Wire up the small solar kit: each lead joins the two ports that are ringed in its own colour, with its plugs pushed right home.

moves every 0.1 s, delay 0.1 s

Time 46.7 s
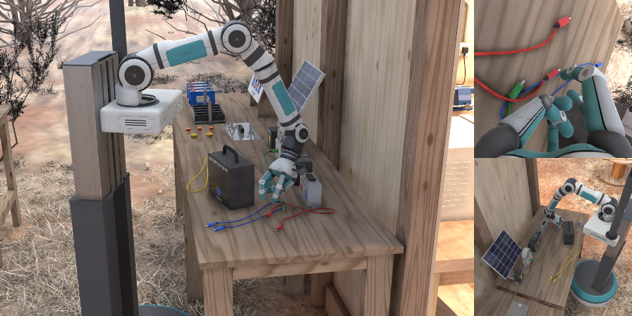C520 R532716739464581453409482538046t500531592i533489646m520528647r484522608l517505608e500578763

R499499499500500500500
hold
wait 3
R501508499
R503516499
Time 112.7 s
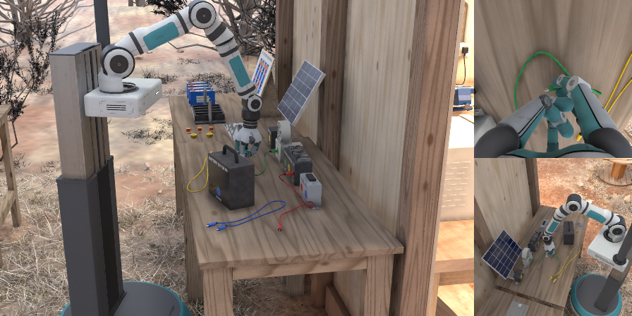C520 R512718840491599493429498570033t500532591i512493647m506512647r484522608l518506606e467567829

R524512509502485500500
R516510508501492500500
R509506505
hold
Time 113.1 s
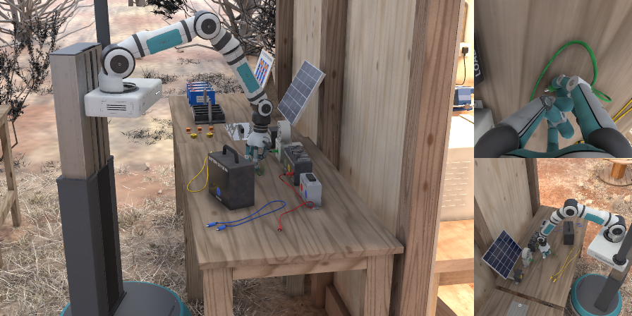C520 R521724844491599493416496554033t500532590i512493647m506512647r484522608l518506606e471577830

R500499500501500499500
hold
hold
hold
Ri508497500m505507500
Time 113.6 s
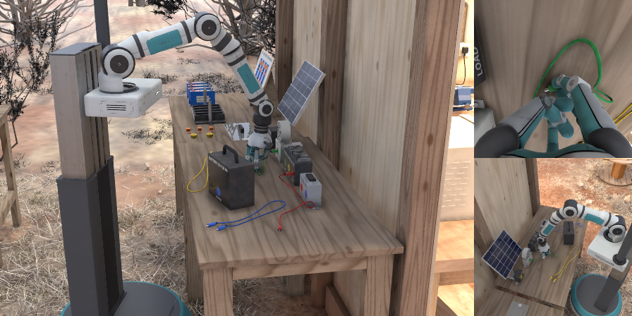C520 R522724844492599494416496554033t500532591i512493647m506512647r484522608l518506606e471578830

hold
Ri508497500
Ri508497499m505507499
Ri508499499m506506499
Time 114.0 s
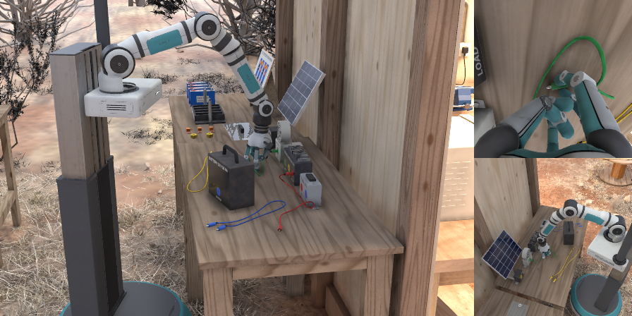C520 R522724844492599494416496554038t500532590i520491646m511518646r484522608l518506606e471578830

Ri510499500m507507500
Ri510499501m507507501
hold
hold
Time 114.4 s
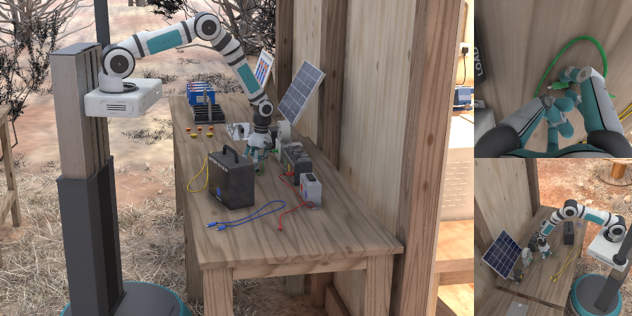C520 R522724844492599494416496554045t500532591i530490646m518526646r484522608l518506606e471578830

R498484499501502499500
R498469498502506499500
R497463497505516497500m501500500
R496467496509524495500
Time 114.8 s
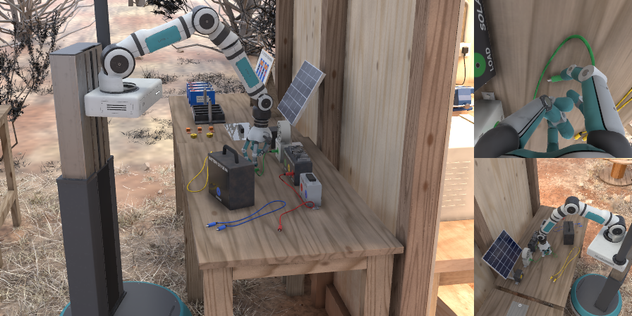C520 R522716844493600497420496560046t500532590i533489647m520528646r484522608l518506606e469572829

R498473494510529494500
R500480492510531494500
R501486492509531495500
R501488491509531496500
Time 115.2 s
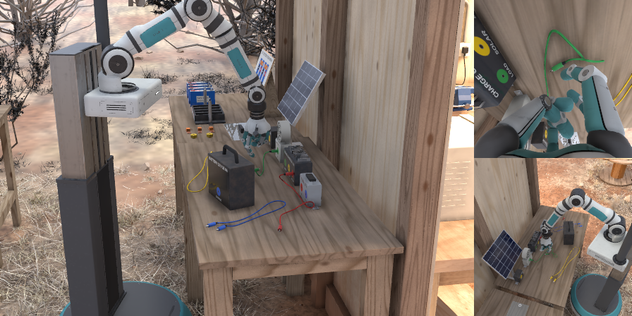C520 R522705842504599512453491588046t500532591i533489647m520528646r484522608l518506606e464559822

R500489490509531497500
R499490490509531498500
R498491491509531499500
R496492491509532500500
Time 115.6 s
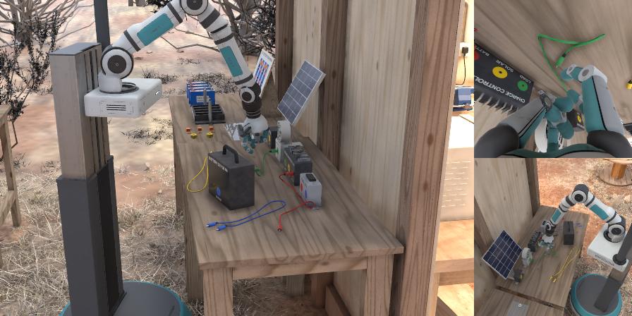C520 R523701839516597521497480598046t500532590i533489647m520528646r484522608l518506606e461553817

R495494492509532501500
R494496493509531503500
R494497494510531504500
R493498494510531504500
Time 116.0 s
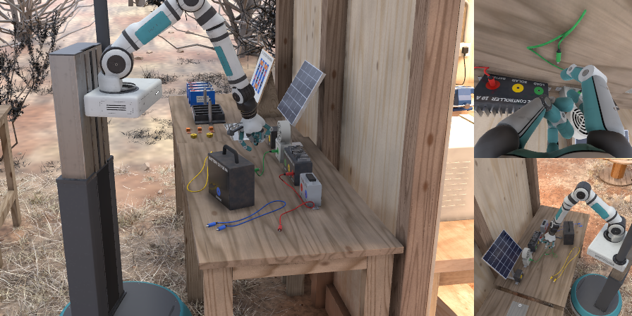C520 R521699836524594524543468584046t500532591i533489647m520528646r484522608l518506606e459550814

R492500494510530505500
R492502495511530505500
R492503496511530506500
R492504498512530506500
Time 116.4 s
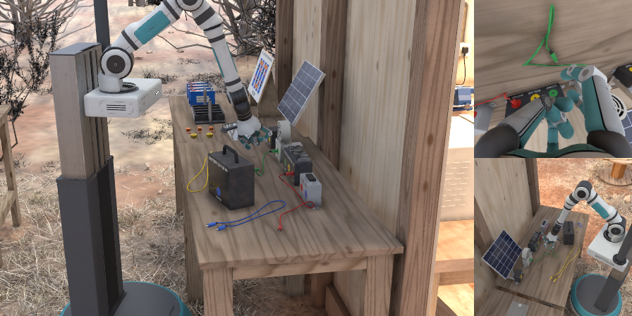C520 R519700834528592526578462550046t500532590i533489647m520528646r484522608l518506606e458549813

R492506500512530506500
R493507501512530506500
R493507502513529507500
R493507502513529506500
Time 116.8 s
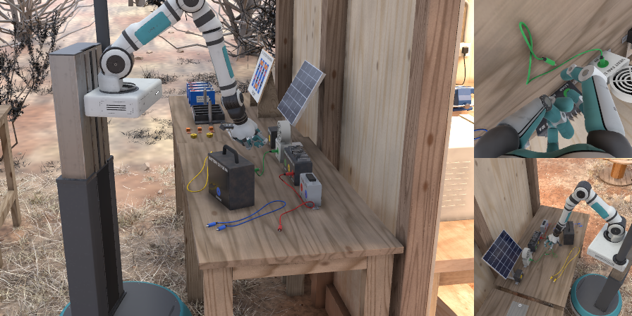C520 R516703834532590529594466503046t500532591i533489647m520528646r484522608l518506606e460550812

R494508502513528506500
R495510502512525505500
R496511501510522504500
R496512501508518503500
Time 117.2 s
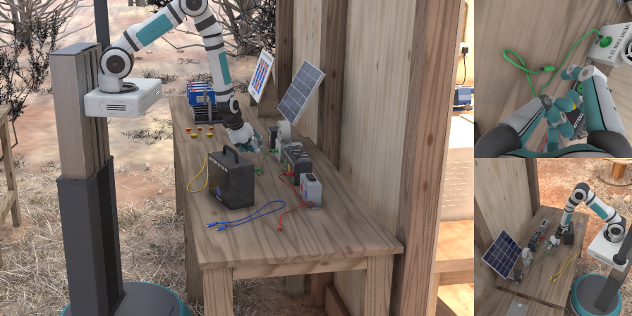C520 R514707835536588532589478460046t500532591i533489647m520528646r484522608l518506606e462553812

R497514501505513502500
R498514500503508502500
R499508499502504501500
hold
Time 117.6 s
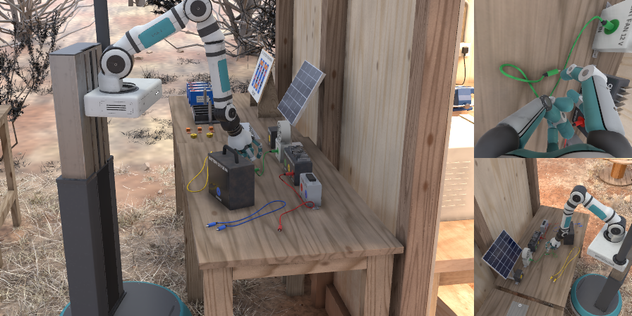C520 R513713836538587531581484444046t500532590i533489647m520528646r484522608l518506606e466559813

hold
hold
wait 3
R500498501500504498500
R500497503500508498500
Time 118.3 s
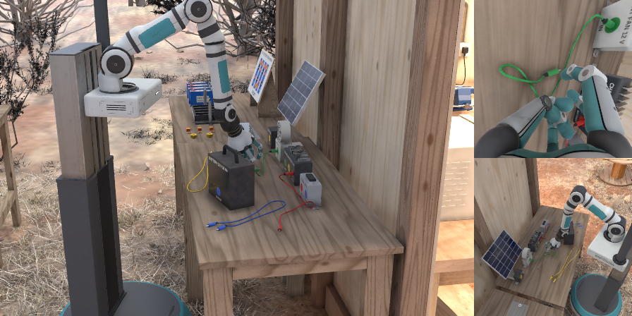C520 R513713836539587532581485443046t500532590i533489647m520528646r484522608l518506606e466559813

R498499503499510501500
R497501503498510505500
R497503502497507507500
R497503500496504507500
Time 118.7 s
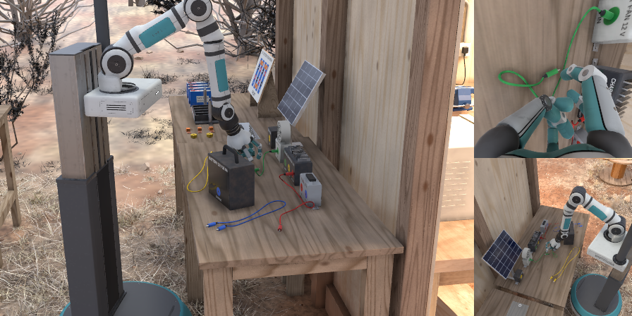C520 R513713837541588525573485433046t500532591i533489647m520528646r484522608l518506606e465559817

R497502498497502504500
R498499499499501501500
hold
R499499499
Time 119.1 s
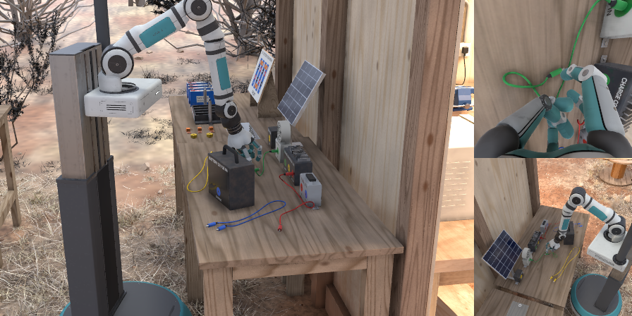C520 R512714837536591520571487431046t500532590i533489647m520528646r484522608l518506606e464558819

hold
hold
hold
R498508499501494499500
R496517499502489498500
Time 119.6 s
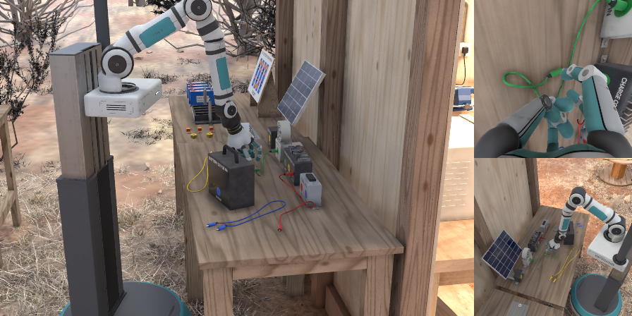C520 R513714837536591520572487432046t500532591i533489647m520528646r484522608l518506606e464558819

R496521498502489498500
R496520498502491498500
R497517499502495498500
R498512499501498499500
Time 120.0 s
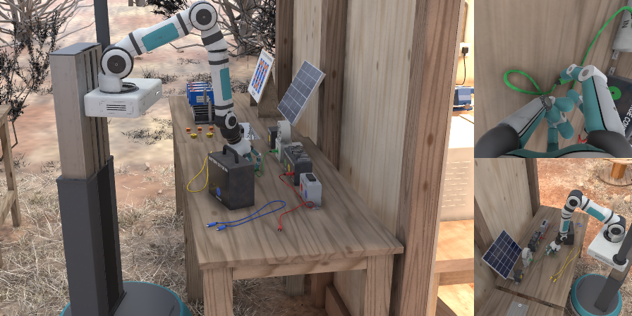C520 R511724837535590528581487443046t500532590i533489647m520528646r484522608l518506606e470566816

R499505500
R499501500
hold
R499499499
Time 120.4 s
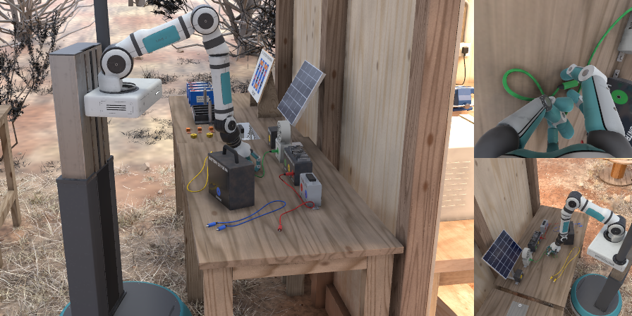C520 R511726837535589529581486443046t500532591i533489647m520528646r484522608l518506606e471570816

hold
hold
hold
R498499500500505499500
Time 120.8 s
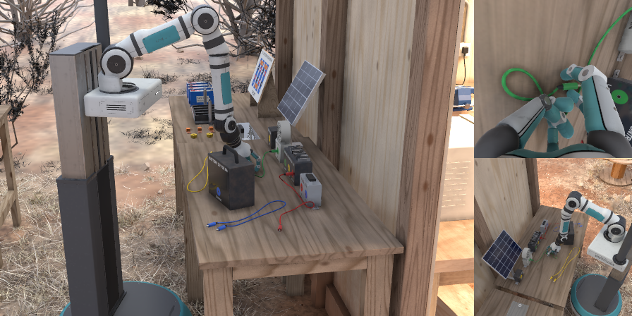C520 R511726837535589529581486443046t500532591i533489647m520528646r484522608l518506606e471570816

R498498500500510499500
R498498500500508500500
R499499499
hold
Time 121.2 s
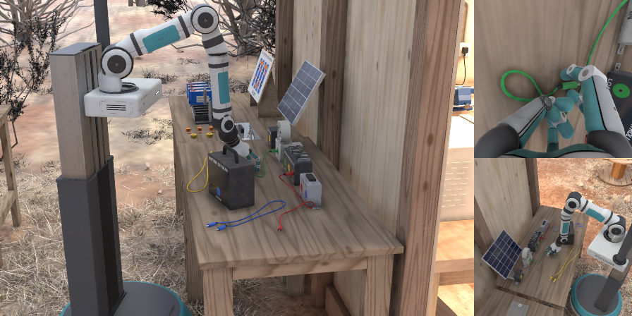C520 R511726837538589525575486436046t500532590i533489647m520528646r484522608l518506606e471570818

hold
Ri492503501m495493501
hold
Ri492503501
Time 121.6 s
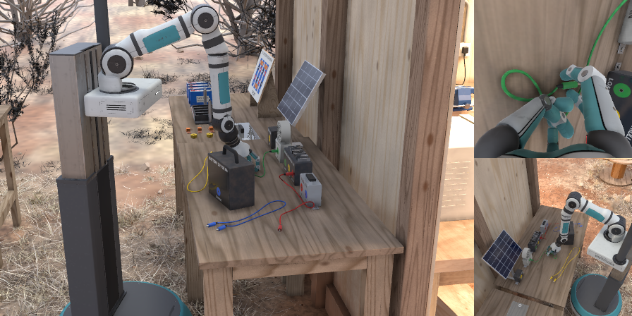C520 R511726837538589525575486436045t500532591i530490647m519525647r484522608l518506606e471570818

Ri492503501m495493501
Ri492503500m495493500
Ri492503500m495493500
Ri491503499m495493500
